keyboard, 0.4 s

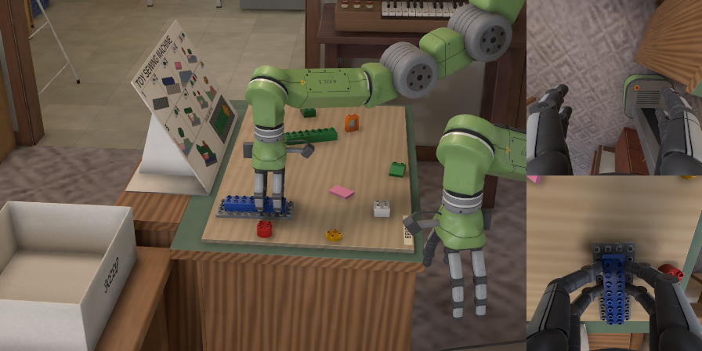R -4 856 1463, -1 100 0, -10 0 -100, 25, tips 19 -20 145, 18 20 145, -18 20 145, -18 -21 145. L 291 792 1076, 0 100 0, -14 0 99, 126, tips 18 74 147, 18 -74 147, -18 -74 147, -18 74 147. Base. Camera 891, -1 48 88, 100 2 0

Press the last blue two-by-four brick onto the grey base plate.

R> r9 x15 thumb 0 -19 10 index 0 28 17 middle 0 27 17 ring 0 -27 17
